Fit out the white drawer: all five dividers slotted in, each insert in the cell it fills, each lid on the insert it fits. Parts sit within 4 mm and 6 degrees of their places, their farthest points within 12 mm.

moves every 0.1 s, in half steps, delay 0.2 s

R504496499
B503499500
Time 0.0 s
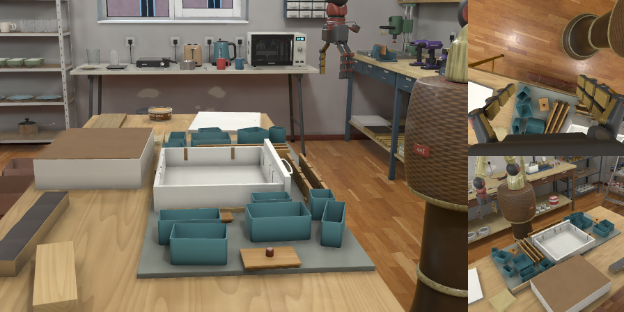C515 R590559731501600499538499407132e635412678

B510496500
R500498498 B520492500
B529489500
B536486500
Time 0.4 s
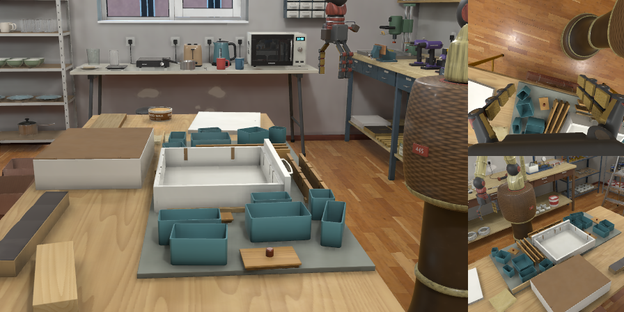C515 R587559732500600499538499407132e630412678

B540485500
B541485499
B539486499
B533487500
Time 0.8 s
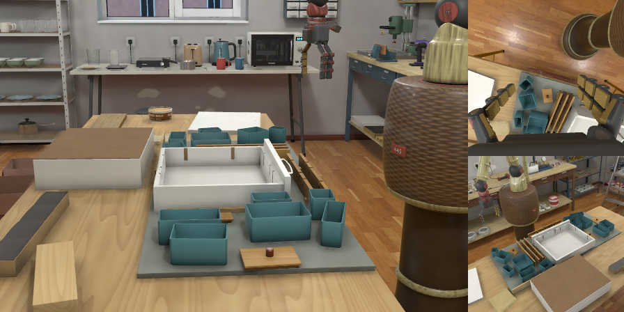C515 R568560731501600499538499407132e613412677

B525490500
B516494500
hold
hold
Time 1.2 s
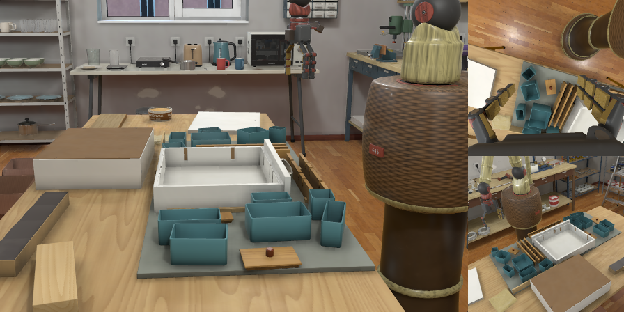C515 R557560731501600499538499407132e602411677

hold
hold
hold
hold
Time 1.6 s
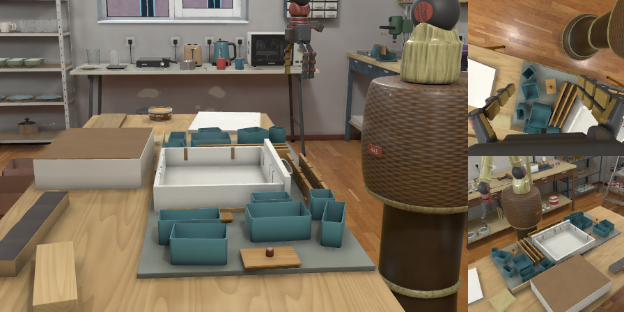C515 R557559731500600499537499407132e602412677

hold
hold
hold
hold
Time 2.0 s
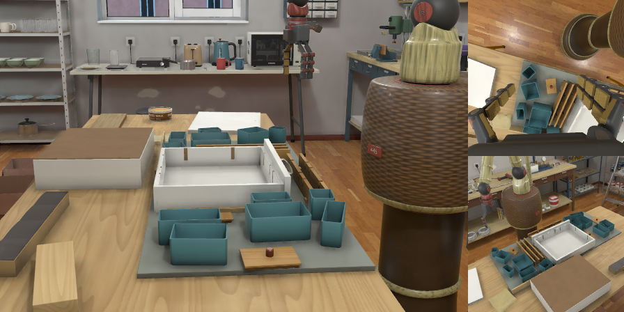C515 R557559731501600499538499407132e602412677

R504498483500494500460
R502502463500488500460
R502510433500480500460
R503518413500474500500
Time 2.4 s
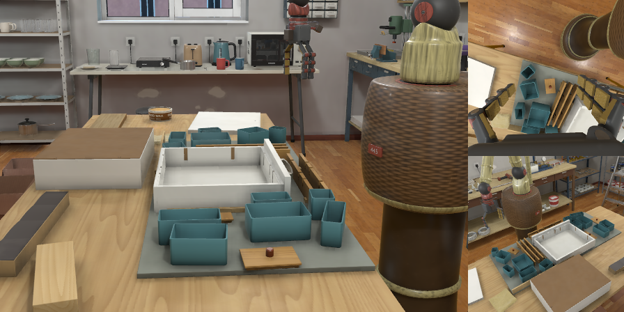C515 R557560727501600499541499409132e602411675

R503528398500470500500
R502530396498468502460
R504532396498466502460
R504532396498466500460
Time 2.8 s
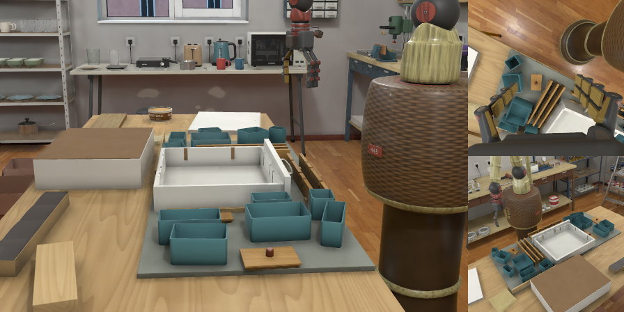C515 R557565708501600500559499419116e600410667

R504534396498466500460
R502534396498468500460
R502534396498468502460
R504536394498466502460
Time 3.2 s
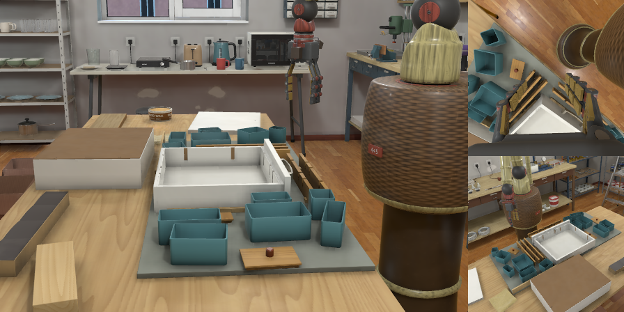C515 R557573687501600500577499436079e597410660

R504536394498466500460
R502536396498466500461
R502538396496468501500
R502538396496466501500
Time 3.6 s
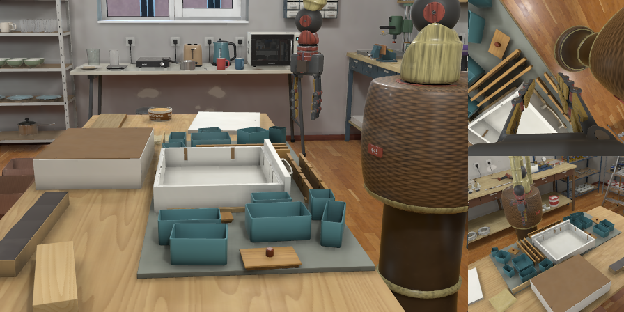C515 R557581665501600501590499456043e591413651

R502538396498466500500
R502540396498466502500
R502542396496468503500
R501542401496468501500
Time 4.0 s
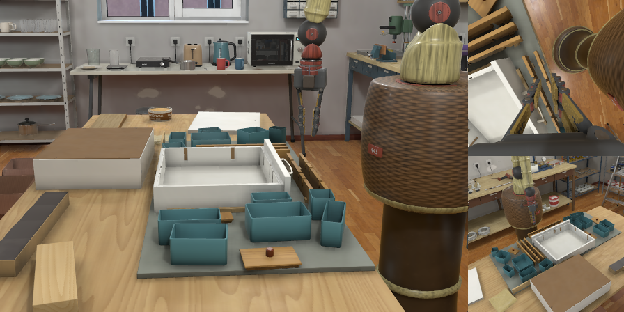C515 R557590644501600501598499479022e582419640

R503538411498470500500
R501536425498474500500
R500528447498482500500
R499520470498488500500
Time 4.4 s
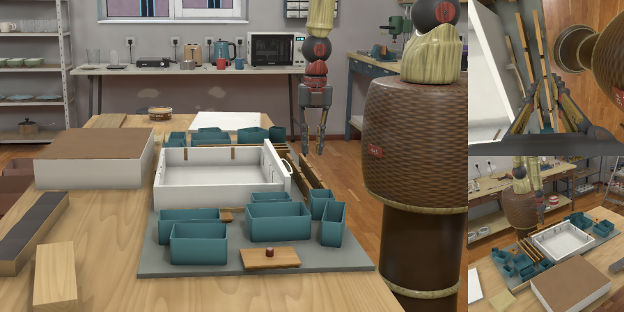C515 R557598625501600500600499501022e574426627

R500508488
hold
hold
hold
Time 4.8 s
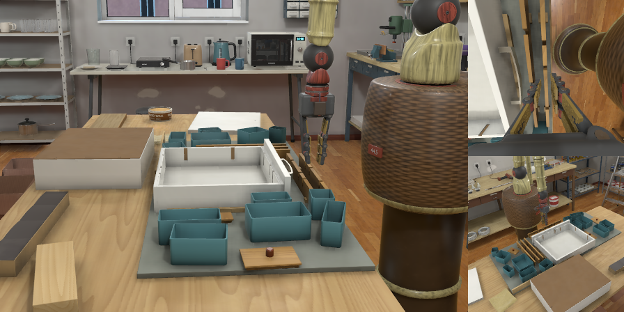C515 R558601621501600500600499506022e573429624

hold
hold
hold
hold
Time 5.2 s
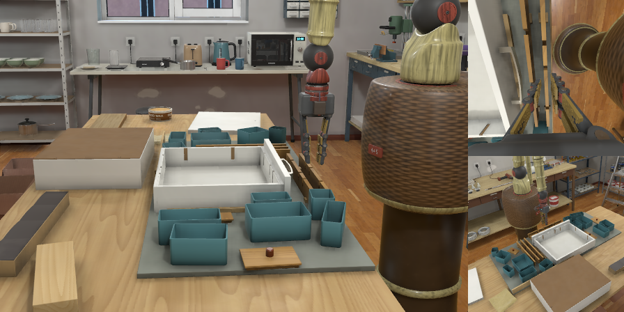C515 R557601621501600499600499506022e574429624

R502496502
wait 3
R500512502
R500528502
R502540502
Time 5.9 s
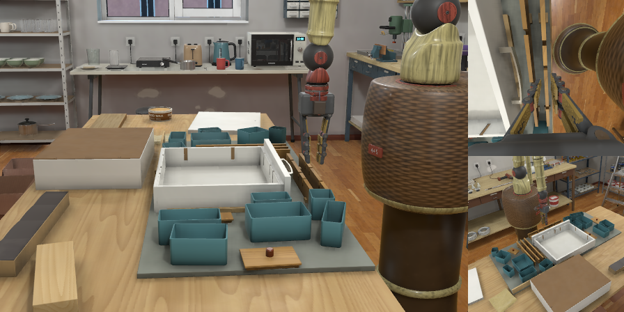C515 R557601621501600499600499506022e574429624

R500542502
R502532502
R502520502500500502500
hold
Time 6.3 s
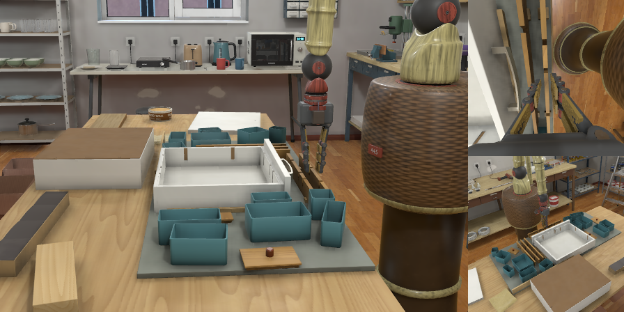C515 R557610621501600500600499506022e571438624

hold
hold
R502498502500500500478
hold
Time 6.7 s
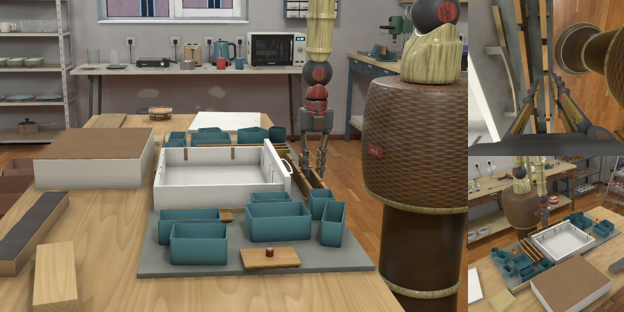C515 R557612621501600500600499506022e570439623

hold
hold
hold
hold
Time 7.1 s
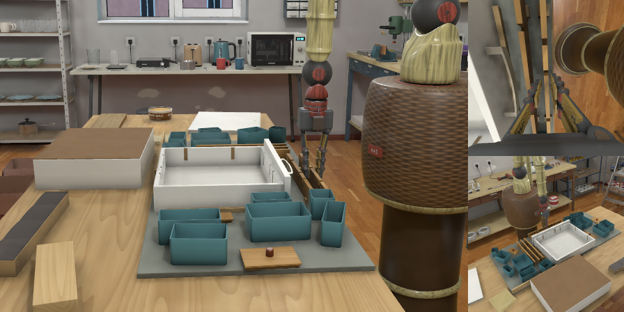C515 R557612621501600500600499506015e570439623

hold
hold
hold
hold
